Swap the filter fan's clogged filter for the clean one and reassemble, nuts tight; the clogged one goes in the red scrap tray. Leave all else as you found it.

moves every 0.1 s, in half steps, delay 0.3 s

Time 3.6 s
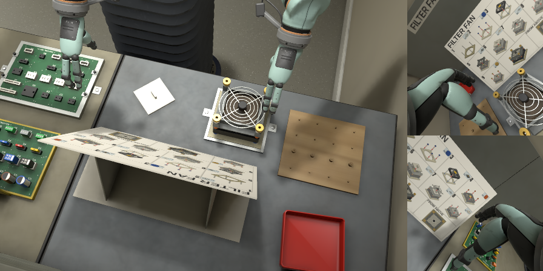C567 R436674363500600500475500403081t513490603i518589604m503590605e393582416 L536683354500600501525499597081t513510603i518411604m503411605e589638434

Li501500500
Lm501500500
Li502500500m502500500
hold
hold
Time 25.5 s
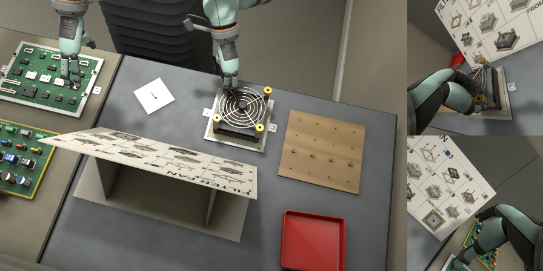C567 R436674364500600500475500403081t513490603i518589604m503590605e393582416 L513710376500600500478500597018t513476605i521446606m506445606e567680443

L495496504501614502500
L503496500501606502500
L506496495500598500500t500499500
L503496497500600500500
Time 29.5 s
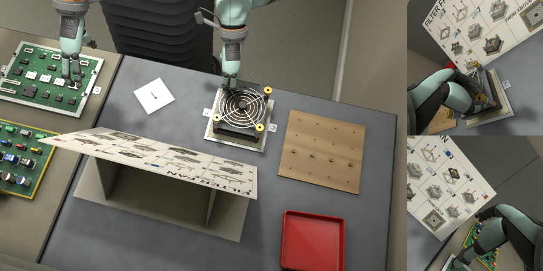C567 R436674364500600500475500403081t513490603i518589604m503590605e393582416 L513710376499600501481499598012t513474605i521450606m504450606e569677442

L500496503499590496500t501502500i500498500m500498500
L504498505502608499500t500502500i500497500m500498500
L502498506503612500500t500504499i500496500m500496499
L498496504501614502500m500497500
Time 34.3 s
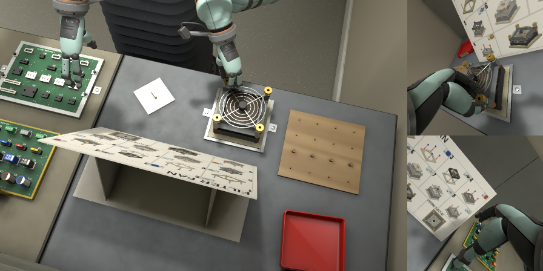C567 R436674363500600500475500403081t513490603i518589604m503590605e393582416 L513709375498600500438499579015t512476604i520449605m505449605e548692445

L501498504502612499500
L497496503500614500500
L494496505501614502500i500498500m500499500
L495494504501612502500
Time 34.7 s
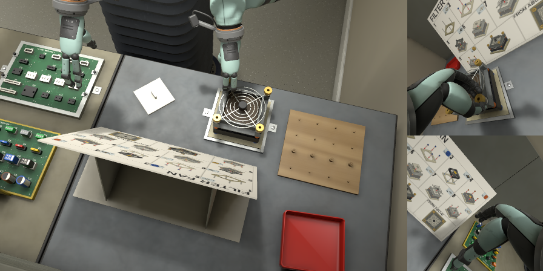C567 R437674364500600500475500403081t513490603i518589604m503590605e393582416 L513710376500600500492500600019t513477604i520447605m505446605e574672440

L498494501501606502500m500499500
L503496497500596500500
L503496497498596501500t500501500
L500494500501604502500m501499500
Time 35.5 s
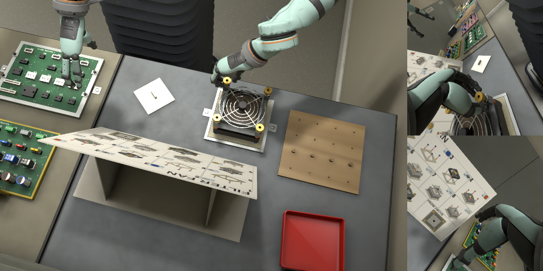C567 R436674363500600500475500403081t513490603i518589604m503590605e393582416 L514710376502600500600498505021t513477604i520444605m505444605e584638421

L497496503502612499500
L497496503500612497500i500499500
L497496503499614498500t500496500i500503500m500505500
L497496503499614498500
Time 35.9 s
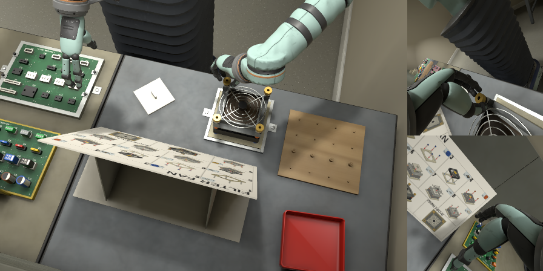C567 R436674363500600500475500403081t513490603i518589604m503590605e393582416 L513710376500600500570500429022t513478604i520444605m506443605e574645409

L497496503500592497500m500505500
L497496503500548497500t500502500i500504500m500505500
Lm500501500
Lt500497499i499500500m500502499
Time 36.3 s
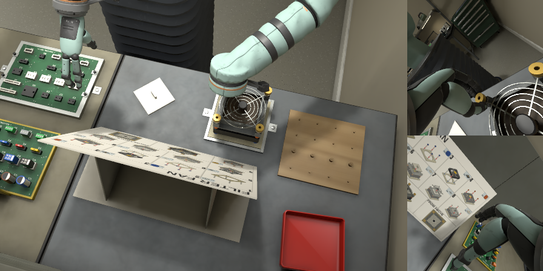C567 R436674363500600500475500403081t513490603i518589604m503590605e393581416 L513709376499600499493499400017t513476604i520446605m506446605e562646398

Lt500491498i499501499m499504498
L497498500500478500500t501489498i499502499
L498498501500432500500i499503499m500504498
L500498503500396500500i499504499m500505498
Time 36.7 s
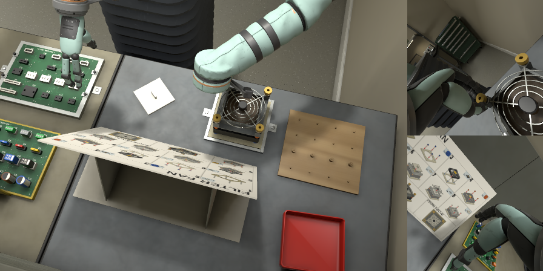C567 R436674364500600500475500403081t513490603i518589604m503590605e393582416 L513709376500600500473500404016t513476604i520447605m506449605e559646395

L500498503498384501500i499505499
L500498503498384501500t501490497m500506497
L500498503498384501500t501489496i500506498m500507497
L498498501500382500500t501488496
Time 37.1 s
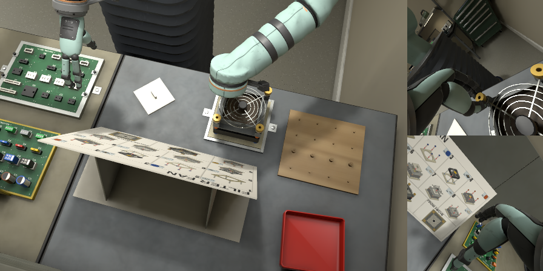C567 R436674363500600500475500403081t513490603i518589604m503590605e393582416 L513709376501600500518500402014t513474604i520447605m505449605e564646400

L498498501500382500500
L500498503498386501500i499504499
L500498503498390501500
L500498503498394501500e527466538
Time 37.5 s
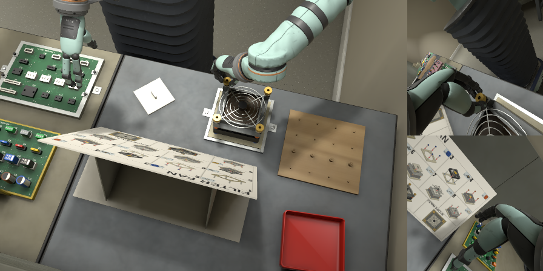C567 R436674364500600500475500403081t513490603i518589604m503590605e393582416 L513710376501600500588499452013t512474604i520448605m506449605e577643413

L497498505498402501500e519502541
L492498506498410501500e510564559
L494498505498404501500e495606569
L500498503497390500500e473624562
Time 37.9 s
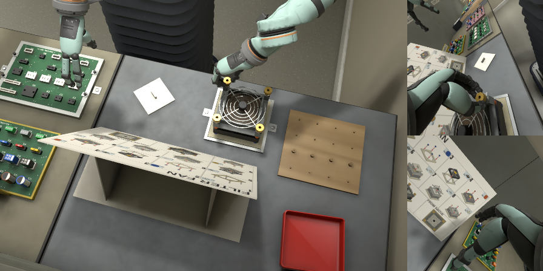C567 R436674364500600500475500403081t513490603i518589604m503590605e393582416 L514710375502600501594498534013t512474604i520448605m506449605e586635424

L498496501497382500500
L498496501497380500500
L498496501497380497500
L497496500499382496500
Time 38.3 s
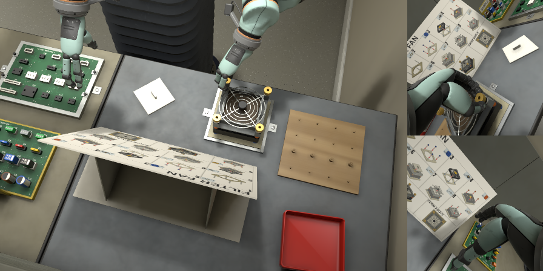C567 R437674363500600500475500403081t513490603i518589604m503590605e393582416 L513710376500600502546498589013t512474604i520448605m506449605e585654436

L497496500499382498500
L497494500499382498500
L495496504500412497500t503487497m499505498
L497498505500462494500
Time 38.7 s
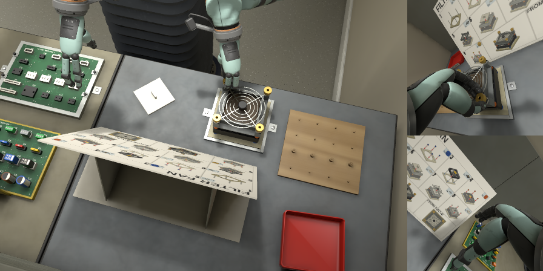C567 R436674364500600500475500403081t513490603i518589604m503590605e393582416 L513710376499600501459499591014t512475604i520448605m506449605e561684442

hold
L500498503500500497500
hold
Lt501491498i499504499m500505498
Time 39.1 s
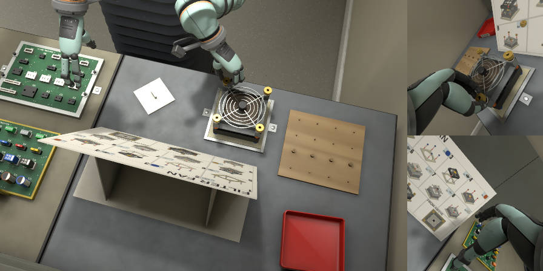C567 R436674364500600500475500403081t513490603i518589604m503590605e393582416 L513709376499600500414499550013t513474604i520448605m505449605e526698447

L498492501t500494498i499502499m500503499
L498486501t500496498i500501499m500502499
L498476501t500496499
L500466503t500497499
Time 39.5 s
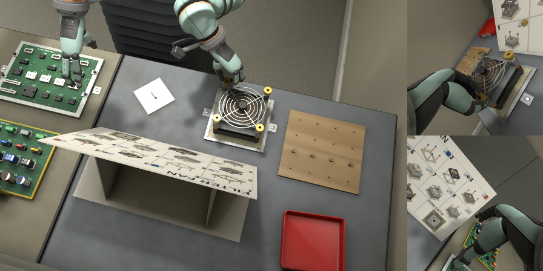C567 R436674364500600500475500403081t513490603i518589604m503590605e393582416 L513709376500600500414500550014t514474604i520448605m505449605e525698447

L500472503m500502500e465500498
L500486503i499501500e479500500
Lt499497499e494500500
Lm500502499
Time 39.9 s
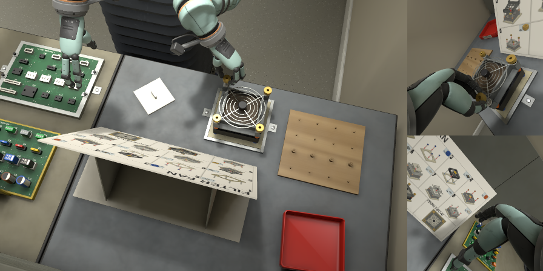C567 R436674363500600500475500403081t513490603i518589604m503590605e393582416 L513705376500600500414500550015t514475604i520447605m505449605e521698446

hold
L482496510500518500500
L453496521500546500500e549500509
L428494532500572500500e579494501
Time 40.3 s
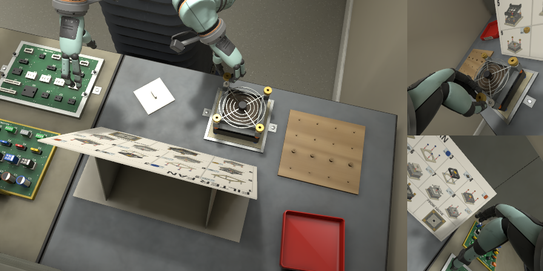C567 R436674364500600500475500403081t513490603i518589604m503590605e393582416 L513704376500600500414500550015t513475604i520446605m505449606e518698446

L410494542500592500500e601482483
L399496548501602502500e607468457
L398496549501604502500e598456430
L398496549501604502500e577448414
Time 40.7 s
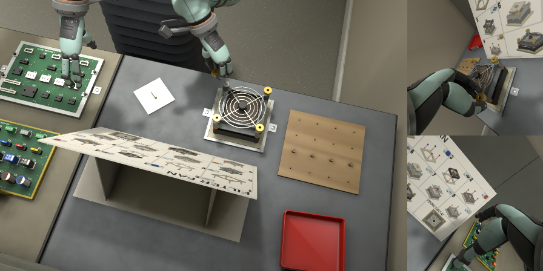C567 R436674363500600500475500403081t513490603i518589604m503590605e393582416 L504703379500600500434500575015t513475604i520447605m505449606e528698447

L398498549504606502500e552446407
L402508548504602502500e532448413
L407526544501596502500
L430556532501572502500
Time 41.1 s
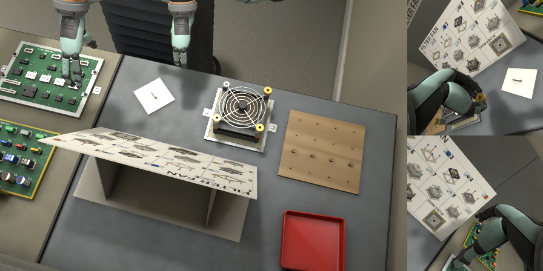C567 R436674364500600500475500403081t513490603i518589604m503590605e393582416 L482703389501600499505501600015t513475604i520447605m505449606e547689434

L464590520503538503500
L486596509
L498578504500504503500
L500554503
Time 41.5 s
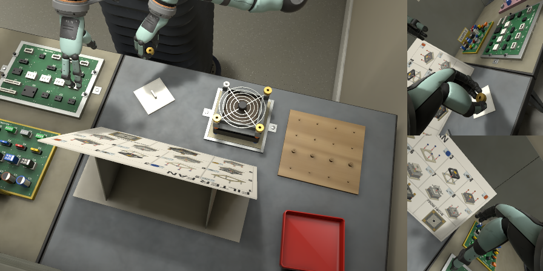C567 R436674363500600500475500403081t513490603i518589604m503590605e393582416 L463710398502600500566499575015t513475604i520447605m505449606e551681420

L500536500i500501500
L498518501t500499500m500501500
Lt500501500i500500499m500499500
Li500499500
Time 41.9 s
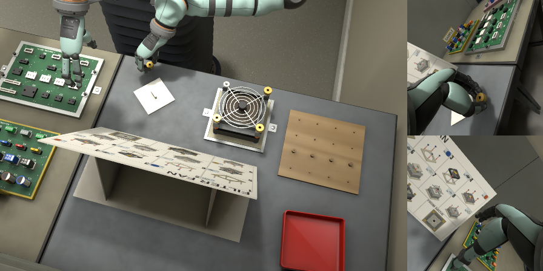C567 R436674364500600500475500403081t513490603i518589604m503590605e393582416 L462728399500600500571500571015t513475604i520447605m505449606e552683424

Lt500502500i500498500m500498500
Lt500502500i500497501m500497500
Lt500503500i500496500m500496500
Li500497500m500494500
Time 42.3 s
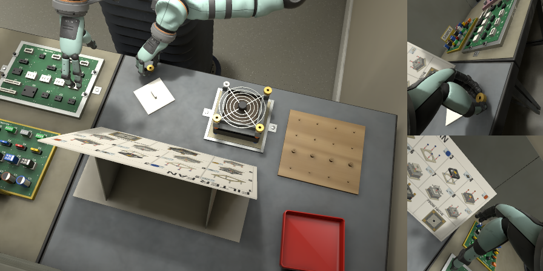C567 R436674363500600500475500403081t513490603i518589604m503590605e393582416 L461730399500600500571500571017t513477604i520446604m505448606e552683424

Li500498500
Lt500501500
Li500499500
L500500503
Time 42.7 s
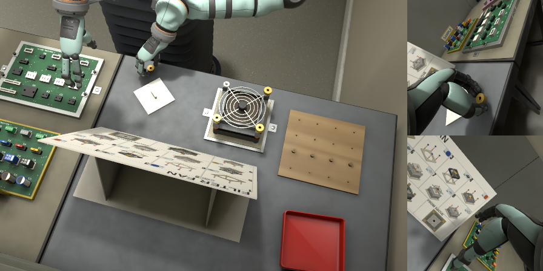C567 R436674364500600500475500403081t513490603i518589604m503590605e393582416 L462730399500600500571500571024t512479604i520443605m505443606e552683424

L500506503
L498506501
L498504501
hold
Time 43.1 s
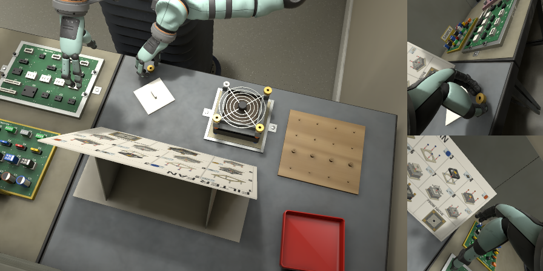C567 R436674364500600500475500403081t513490603i518589604m503590605e393582416 L462731399500600500571500571027t512480604i520441605m505441606e552683425

L500500503
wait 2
L500472503502508499500e505484478
L500438503502520499500i500501500m500501499e512466456
L498412501500548500500t501497500m500503499e524430423
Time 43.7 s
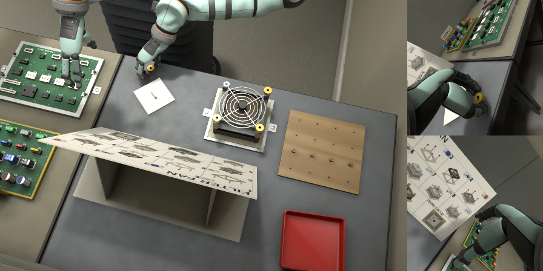C567 R436674364500600500475500403081t513490603i518589604m503590605e393582416 L461732399500600500571500571027t512480604i520441605m505441605e552683425

L502398499500578500500t500500501m500501500e531390393
L515402490502596499500t500497500m500501500e533360394
L533418477502600499500t500501500e530350415
L553446458502596499500e526370447
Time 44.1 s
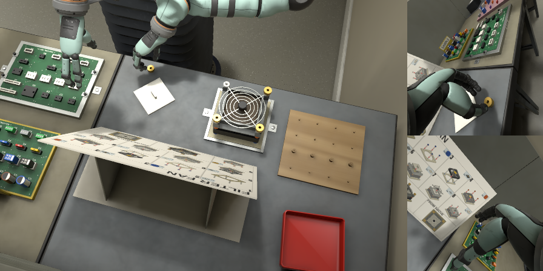C567 R436674364500600500475500403081t513490603i518589604m503590605e393582416 L461721399500600500583500556026t512479604i520442605m505442605e555675415

L570474441502592499500e518414475
L581488432503592500500m500499500
L587494429503594503500
L590496427501596502500
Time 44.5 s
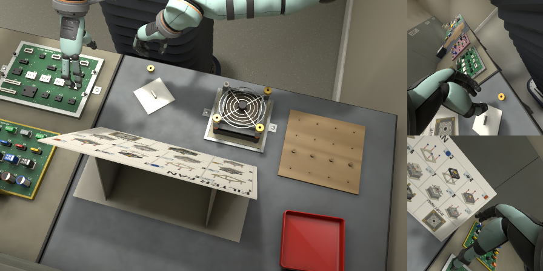C567 R436674363500600500475500403081t513490603i518589604m503590605e393582416 L471704391502600499598498478025t513479604i520442605m505442605e563642397

L590496427502596499500
L591498428502598499500
L591498428499598498500
L591498428497596497500
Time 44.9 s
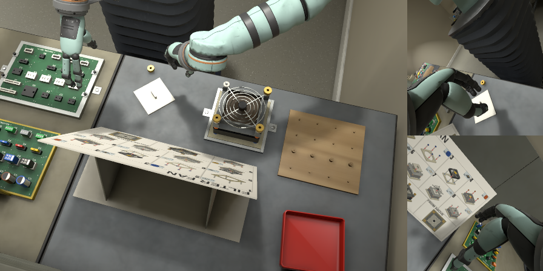C567 R436674364500600500475500403081t513490603i518589604m503590605e393582416 L488703378500600499567500425025t513480604i520442605m505442605e561639395

L591498428497598497500
L591498428499598498500
L590498430497594497500
L576498441499580496500e493504498
